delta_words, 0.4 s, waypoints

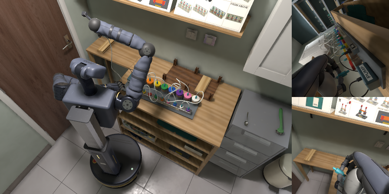R -301 782 1063, -34 90 27, 63 0 78, 1, tips 18 35 106, 19 57 107, 7 45 62, -10 43 56, -22 42 50. L -226 1225 1024, 55 15 82, -83 4 56, 1, tips 18 -35 105, 18 -57 108, 7 -45 63, -10 -42 56, -22 -42 51. Base. Camera 2204, -2 81 58, 100 3 0

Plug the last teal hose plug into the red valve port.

R near 1 close 1t503515493i504483487m500499501r500500500l500500500 L near 1 close 1t502484491i504516490m500500500r500500500l501500500 B500500382
